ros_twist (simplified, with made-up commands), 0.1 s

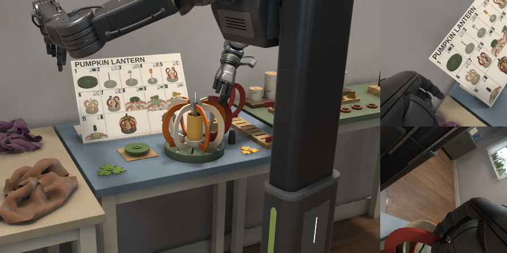R 284 -75 987, 19 22 -96, -72 70 2, 2, tips 13 31 104, 21 46 106, 5 45 105, -9 36 47, -18 35 43. L 574 334 1111, 0 0 -100, -82 57 0, 45, tips 13 0 104, 13 -79 105, 6 -37 62, -8 -34 55, -18 -32 50. Base. Camera -823 1020 1472, 71 -61 -35, -65 -76 1

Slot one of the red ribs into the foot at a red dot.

right_twist: {linear: {x: -0.003, y: -0.001, z: -0.013}, angular: {x: 0.00, y: 0.00, z: 0.00}}
right_gripper: {position: 0.000}
right_thumb: {thumb_x: 0.000, thumb_y: 0.000, thumb_z: 0.000}
right_index: {index_x: 0.000, index_y: 0.000, index_z: 0.000}
right_middle: {middle_x: 0.000, middle_y: 0.000, middle_z: 0.000}
right_ring: {ring_x: 0.000, ring_y: 0.000, ring_z: 0.000}
right_little: {little_x: 0.000, little_y: 0.000, little_z: 0.000}
left_twist: {linear: {x: 0.000, y: 0.000, z: 0.000}, angular: {x: 0.00, y: 0.00, z: 0.00}}
left_gripper: {position: 0.046}
left_thumb: {thumb_x: 0.000, thumb_y: 0.000, thumb_z: 0.000}
left_index: {index_x: 0.000, index_y: 0.000, index_z: 0.000}
left_middle: {middle_x: 0.000, middle_y: 0.000, middle_z: 0.000}
left_ring: {ring_x: 0.000, ring_y: 0.000, ring_z: 0.000}
left_little: {little_x: 0.000, little_y: 0.000, little_z: 0.000}
cmd_vel: {linear: {x: 0.000, y: 0.000}, angular: {z: 0.00}}
